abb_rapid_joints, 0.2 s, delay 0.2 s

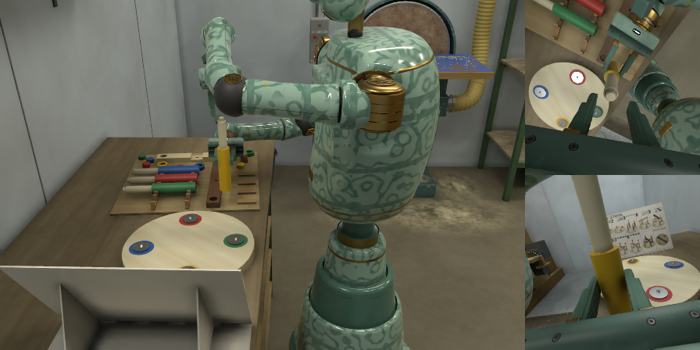R joints 10 30 -15 100 139 -81 -60, 394 -105 160, 7 100 -2, 100 -7 0, 35. L joints 96 -7 -73 82 141 -137 63, 389 -96 321, 0 2 -100, -98 -21 0, 44. Torso joints 393. Base. Camera 359 1213 769, -5 -89 -45, -100 7 -2
T_ROB_R: MoveAbsJ [9.7,29.6,-15.5,99.7,139.4,-80.7,-60.5], vmax, fine, tool0;
T_ROB_R: g_MoveTo 34.8;
T_ROB_L: MoveAbsJ [95.8,-6.8,-73.4,82.0,140.8,-136.9,62.5], vmax, fine, tool0;
T_ROB_L: g_MoveTo 44.0;
Set_torso [392.9];
Set_base [0.0,0.0,0.0];

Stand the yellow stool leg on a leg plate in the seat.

T_ROB_R: MoveAbsJ [9.3,29.3,-15.3,99.5,140.4,-81.1,-60.8], vmax, fine, tool0;
T_ROB_R: g_MoveTo 0.1;
T_ROB_L: MoveAbsJ [95.5,-7.5,-73.0,81.1,139.8,-136.9,61.6], vmax, fine, tool0;
Set_base [0.0,-0.1,0.0];
